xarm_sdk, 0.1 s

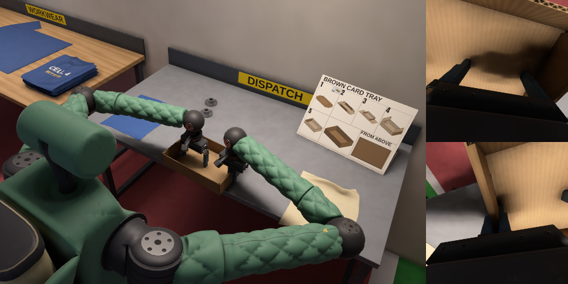R 650 -130 21, 0 0 -100, 4 100 0, 9. L 656 66 15, 0 0 -100, 5 100 0, 109. Base. Camera -215 -585 1054, 64 41 -65, 55 -83 2
right.set_servo_cartesian([650.1, -130.3, 21.0, -179.7, 0.2, 177.9])
right.set_gripper_position(71)
left.set_servo_cartesian([655.6, 66.4, 14.9, -180.0, 0.2, 177.3])
left.set_gripper_position(845)
base.move(0.0, 0.0, 0.0)

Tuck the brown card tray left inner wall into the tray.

right.set_servo_cartesian([650.2, -129.0, 12.5, -180.1, 0.1, 177.9])
right.set_gripper_position(54)
left.set_servo_cartesian([655.7, 65.9, 15.4, -180.0, 0.1, 177.3])
left.set_gripper_position(850)
